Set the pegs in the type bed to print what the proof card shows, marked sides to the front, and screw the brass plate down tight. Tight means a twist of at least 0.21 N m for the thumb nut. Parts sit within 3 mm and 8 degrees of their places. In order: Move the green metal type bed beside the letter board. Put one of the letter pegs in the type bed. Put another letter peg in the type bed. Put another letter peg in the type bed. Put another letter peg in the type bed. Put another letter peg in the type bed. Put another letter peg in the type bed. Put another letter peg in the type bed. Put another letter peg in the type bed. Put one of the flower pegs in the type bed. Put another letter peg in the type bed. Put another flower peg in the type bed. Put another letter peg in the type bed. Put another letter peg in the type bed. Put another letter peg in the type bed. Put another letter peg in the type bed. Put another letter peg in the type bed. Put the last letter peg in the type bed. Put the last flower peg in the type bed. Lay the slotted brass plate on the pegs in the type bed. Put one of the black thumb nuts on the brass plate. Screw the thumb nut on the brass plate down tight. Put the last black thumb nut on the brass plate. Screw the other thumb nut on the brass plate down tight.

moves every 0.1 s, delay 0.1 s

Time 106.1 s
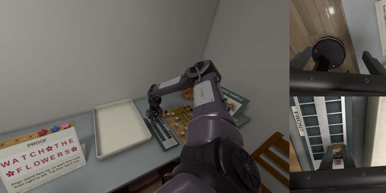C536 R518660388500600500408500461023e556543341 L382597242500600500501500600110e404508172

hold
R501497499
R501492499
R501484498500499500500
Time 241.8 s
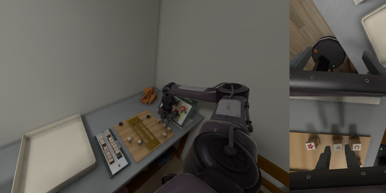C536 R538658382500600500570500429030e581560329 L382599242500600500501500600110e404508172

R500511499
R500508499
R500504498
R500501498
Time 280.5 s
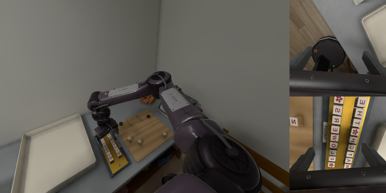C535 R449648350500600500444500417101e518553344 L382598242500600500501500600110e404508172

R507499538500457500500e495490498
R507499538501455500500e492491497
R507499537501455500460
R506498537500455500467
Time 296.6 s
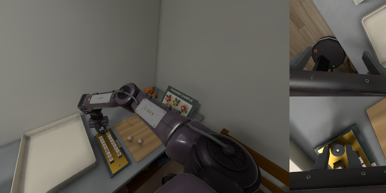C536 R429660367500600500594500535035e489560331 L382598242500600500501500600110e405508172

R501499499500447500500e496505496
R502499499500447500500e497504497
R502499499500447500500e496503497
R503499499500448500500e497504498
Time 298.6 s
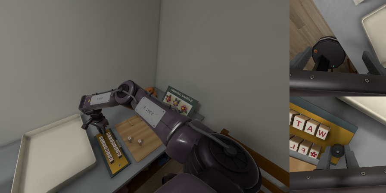C536 R429660367500600500408500539027e489558331 L382598242500600500501500600110e405508172

hold
R502499498500523500500
R502499498500545500500
R502499498500552500500
R503499498500553500500
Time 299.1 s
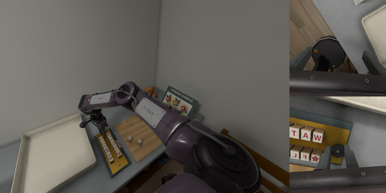C536 R429660367500600500433500574027e489561331 L383598242500600500501500600110e405508171

R503499498500553501500
R503499498500553500500
R503499497500553500500
R503499497500553500500
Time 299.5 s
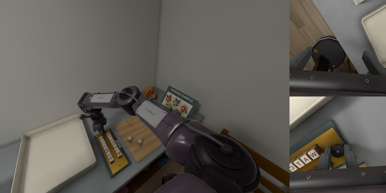C536 R429660367500600500506500600027e490565330 L383598242500600500501500600110e405508171

R503499497500553500500
R503499496500553500500
R503499496500552500500e496505495
R503499496500552500500e497501496
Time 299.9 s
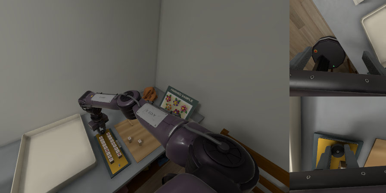C536 R429660367500600500576500565027e489568330 L383598242500600500501500600110e405508171

R503499496500553500500e496501496
R503499495500553500500e496503496
R502499495500553500500e496502495
R502499495500553501500e496503497
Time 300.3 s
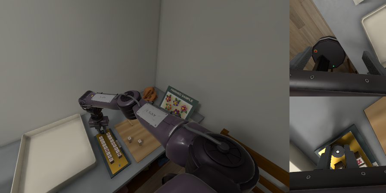C536 R429660367500600500600500501027e489568330 L383598242500600500501500600110e405508171

R502499495500552501500e496504497
R501499495500552500500e496501495
R501499495500552500500e496500496
R501499496500553501500e496503497
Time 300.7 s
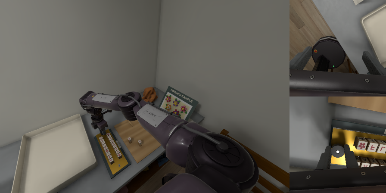C536 R429660367500600500563500422027e489568330 L383598242500600500501500600110e405508171

R501499496500553501500e495503497
R500499496500553500500e495501495
R500499496500552500500e495501495
R500499497500552501500e496501497
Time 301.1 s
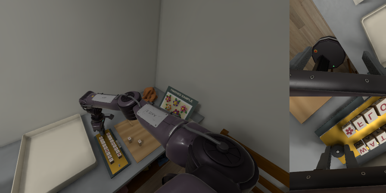C536 R429660367500600500487500401027e489568330 L382597242500600500501500600110e405508171

R500500497501553501500
R500500497501553500500e495503494
R500500498500552500500
R501500498500548500510
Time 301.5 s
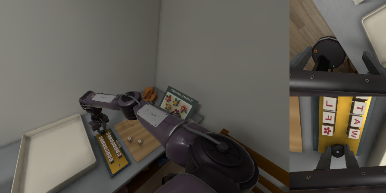C536 R429660367500600500420500440027e489569330 L382598242500600500501500600110e404508172

R501499498501531500508e497502497
hold
hold
hold
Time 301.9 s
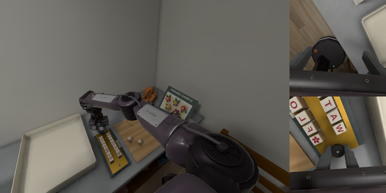C536 R429660367500600500404500473031e489569330 L382598242500600500501500600110e404508172

hold
hold
hold
R502499499500478500500
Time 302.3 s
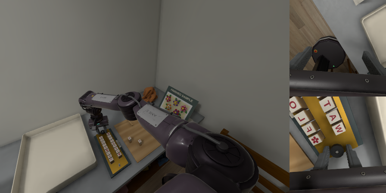C536 R429660367500600500404500473035e489569330 L382598242500600500501500600110e405508172

R502499499500457500500
R502499498500449500500
R503499498500448500500
R503499498500448500500e497492499
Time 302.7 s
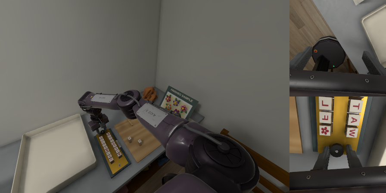C536 R429660367500600500445500416035e490567331 L382598242500600500501500600110e405508172

R503499499500449500500
R502499499500449500500
R502499499500449500500
R502499499500449500500
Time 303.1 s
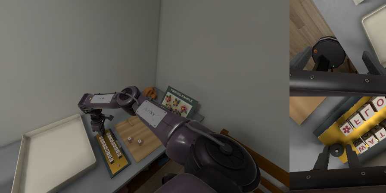C536 R429661367500600500520500402035e490563331 L382598242500600500501500600110e404508172

R502499499500448500500e496499497
R502499498500448500500
R502499498500449500500e496503497
R502499500500449500500
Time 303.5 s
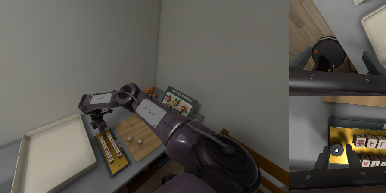C536 R429660367500600500578500437035e490561331 L382598242500600500501500600110e405508172

R503500499500449500500e496505497
R501499499501448500500
R502500499500448500500e496504496
R501499499500448500500e496505496
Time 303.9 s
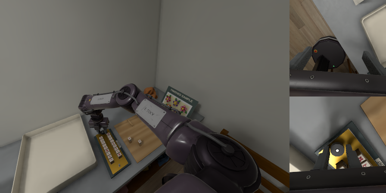C536 R429661367500600500598500521035e489561331 L382598242500600500501500600110e405508172

R502499500500449500500e496504496
R502499499500449500500e496503496
R502499499500448500500
R503499499500448500500e498503497
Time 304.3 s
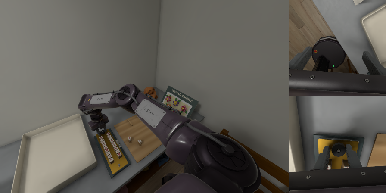C536 R429661367500600500555500584035e489561331 L382598242500600500501500600110e405508172

R502499499500449500500
R503500499500449500500e497504498
R501498499500448500500e495505497
R503499499500448500500e497506498
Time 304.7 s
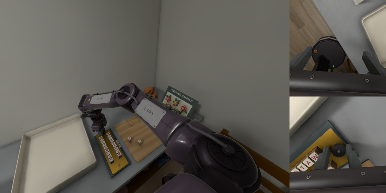C536 R429660367500600500480500598035e489561331 L382598242500600500501500600110e405508172

R502499499500448500500
R502500499500449500500
R501499499500452500500
R502499499500470500500
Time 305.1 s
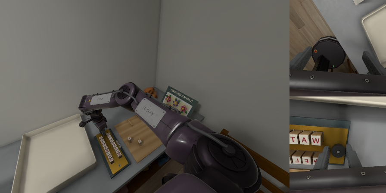C536 R429661367500600500417500556035e489559331 L382598242500600500501500600110e405508172

R502499499500490500500
hold
R502499499500501500465
hold
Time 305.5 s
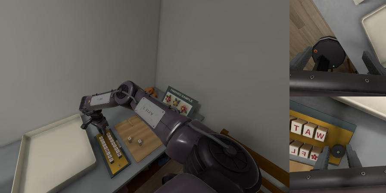C536 R429661367500600500413500549035e489558331 L382598242500600500501500600110e405508172

R502499499500500500500
hold
hold
hold
hold
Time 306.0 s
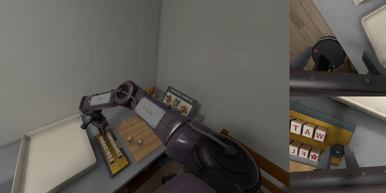C536 R429661367500600500413500549027e489558331 L383598242500600500501500600110e405508172

hold
R502499499500522500500
R502499499500544500500
R503499498500551500500
R503499498500551500500
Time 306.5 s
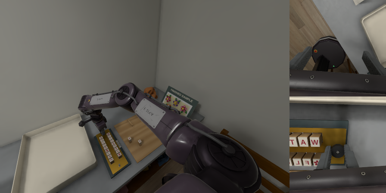C536 R429661367500600500448500586027e489561331 L383598242500600500501500600110e405508171

R503499498500552500500
R503499498500552500500
R503499497500552500500
R503499497500551501500
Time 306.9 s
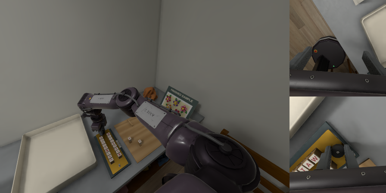C536 R429661367500600500524500597027e489566330 L383598242500600500501500600110e405508171

R503499496500551500500
R503499496500552500500
R503499496500552500500
R503499495500551500500e497503497
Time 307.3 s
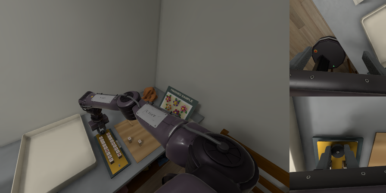C536 R429661367500600500586500551027e489569329 L383598242500600500501500600110e405508171

R503499495500551500500e498499498
R503499495500551500500e496502497
R502499495500551500500e496502495
R502499495500552500500e495501495
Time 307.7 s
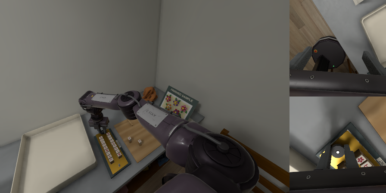C536 R429660367500600500599500486027e490568330 L383598242500600500501500600110e405508171

R501499495500552501500e495504496
R501499495500551501500e495505496
R501499495500551500500e495501495
R500499496500551500500e495500496
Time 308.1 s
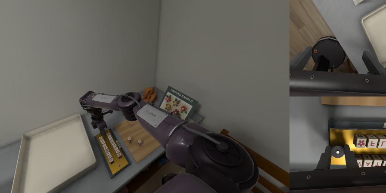C536 R429661367500600500559500420027e489569330 L383598242500600500501500600110e405508171

R500499496501551501500e496503497
R500499496501552501500e495503496
R500499496500552500500e495500494
R500499497501551500500e495502495
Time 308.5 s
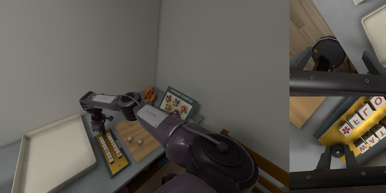C536 R429661367500600500475500403027e489569330 L382598242500600500501500600110e404509172

R500499497501551500500
R500499498501551500500e495502494
R500499498501551500500
R500499498501548500510
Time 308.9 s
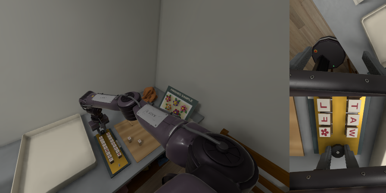C536 R429661367500600500414500448027e489570330 L382598242500600500501500600110e404508172

R501499498501530500508
R501499499501510500500
hold
R502499498
